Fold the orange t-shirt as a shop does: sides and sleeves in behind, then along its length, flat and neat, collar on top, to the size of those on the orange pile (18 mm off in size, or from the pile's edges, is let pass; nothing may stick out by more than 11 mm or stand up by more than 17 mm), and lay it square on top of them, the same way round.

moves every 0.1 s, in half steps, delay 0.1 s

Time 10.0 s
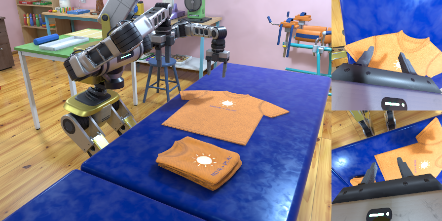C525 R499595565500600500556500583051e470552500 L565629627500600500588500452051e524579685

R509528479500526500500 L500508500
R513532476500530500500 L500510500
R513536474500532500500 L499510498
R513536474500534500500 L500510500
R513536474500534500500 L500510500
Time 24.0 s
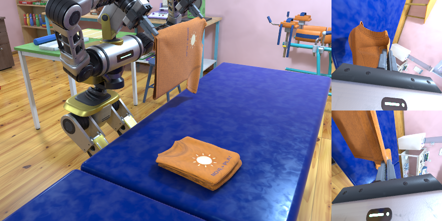C525 R492558536563569466561428467005e424529491 L544558632563569465561428468004e511578695

R511508495 L511508495
R517510490501500502500 L519510492
R524512488 L524512488501500502500
R525514487 L525514487
R527514486500500500500 L527514486
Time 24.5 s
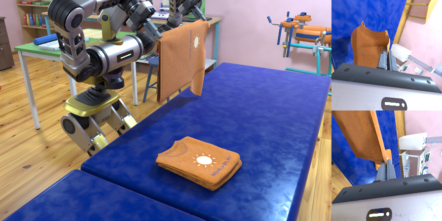C525 R497561533563570466562429466005e427531489 L548561630562570466562429467004e512578694

R528514485 L528514485
R533514481 L534514483
R538516478 L538514481
R541518478 L541518478
R541518478 L541518478
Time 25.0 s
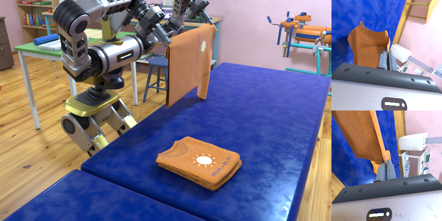C525 R506565528563570466562429466005e432534487 L558565625562570466562429467004e514578693

R539520479500500500500e515510494 L541520478500500500500
R539522479501500502500e514510495 L539522479
R539526479 L539526479501500502500
R539530479501500502500 L539530479
R538534478501500502500 L539534479501500502500e507494493
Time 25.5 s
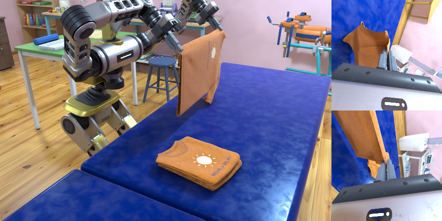C525 R517572523561572467563430466005e437538485 L568572619561572466563430466004e516577691

R539536479501500502500 L539536479501500502500e505492494
R541538478501500502500 L539536479501500502500
R541540478501500502500 L539538479501500502500
R538540478500500503500 L539540479501500502500
R539538479500500503500 L539540479501500502500
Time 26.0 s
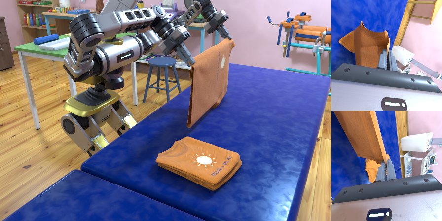C525 R527582517560573468565432465005e444543484 L579582613560573467565432465004e519576689

R539538479501500502500 L541540478501500502500
R539538479 L541538478501500502500
R539538479501500502500 L539536479501500502500
R539538479 L539538479
R539540479501500502500 L539540479
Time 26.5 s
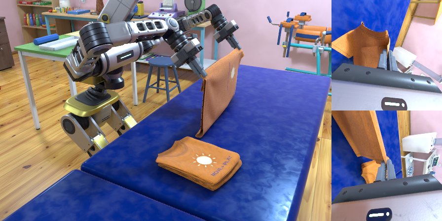C525 R538593511558575468566434464005e450550483 L590593607558575468566434464004e524575684

R538540478e521518502 L539540479501500502500
R538538481501500502500e521516502 L537538479
R535534480e521518502 L533534481
R530530484 L528530485500500500500
R525526487 L525526487
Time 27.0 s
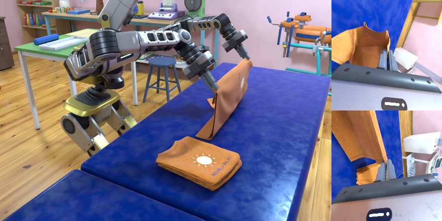C525 R548602506557576469567435464005e456555483 L599602602557576469567435464004e529574678

R517518490500500500500 L519518492
R513514494 L513512494500500500500
L506506498
R502502499 L502504499
R500500500 L500500500
